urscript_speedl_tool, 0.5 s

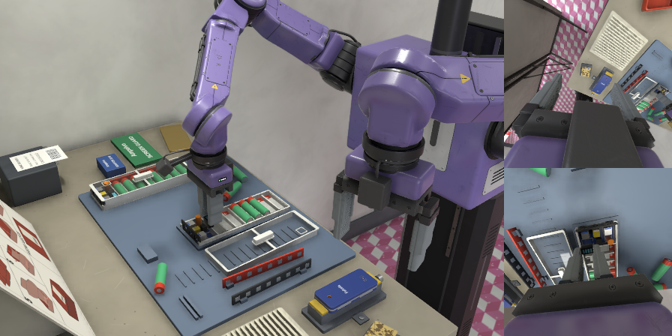R -80 639 902, 0 100 0, -57 0 82, 21. L 164 438 558, 0 100 0, -80 0 60, 94. Base. Camera 1505, 0 51 86, 100 0 0

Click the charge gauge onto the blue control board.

speedl(in_tool([0.000, 0.000, 0.015, 0.00, 0.00, 0.00]), a=5) # right
rq_move(255) # right
speedl(in_tool([0.000, 0.000, 0.000, 0.00, 0.00, 0.00]), a=5) # left
rq_move(0) # left
set_base([0.000, 0.000, 0.000])
